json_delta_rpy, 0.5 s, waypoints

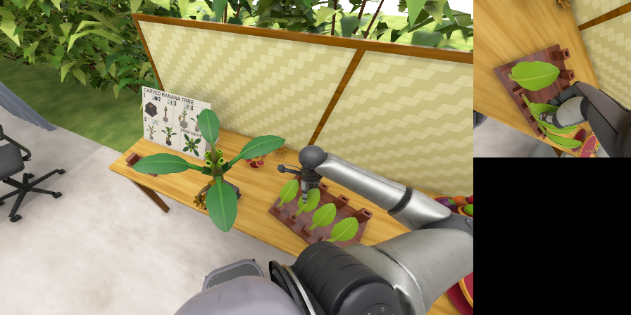R 276 -331 200, -57 21 -79, 44 -73 -52, 4, tips 12 27 105, 18 43 106, 4 46 105, -11 42 103. Base. Camera 122 -24 744, 59 -18 -79, -29 -96 0

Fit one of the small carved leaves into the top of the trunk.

{"arm": {"position": {"x": 5.2, "y": 13.9, "z": 42.1}, "rotation": {"roll": 2.0, "pitch": 0.5, "yaw": 8.3}, "grip": 0.00, "thumb": {"thumb_x": 0.0, "thumb_y": 6.2, "thumb_z": -1.8}, "index": {"index_x": 0.0, "index_y": -0.4, "index_z": -0.4}, "middle": {"middle_x": 0.0, "middle_y": 0.2, "middle_z": -0.1}, "ring": {"ring_x": 0.4, "ring_y": -1.8, "ring_z": -0.8}}, "base": {"forward": 0.0, "left": 0.1, "turn_left": 0.0}}
